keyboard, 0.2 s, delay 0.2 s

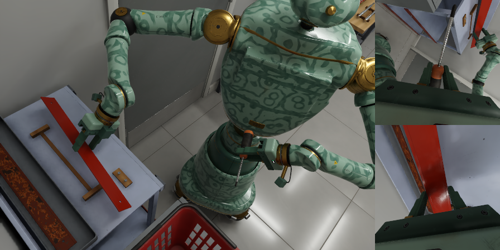R -204 828 469, -50 78 -39, 59 63 51, 52. L 295 802 466, -75 60 29, -59 -80 12, 26. Base. Camera 1838, 12 81 57, 99 -14 0

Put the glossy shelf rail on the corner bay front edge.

R> d12 f1 w29 k6 q1 j8 x10 L> x26
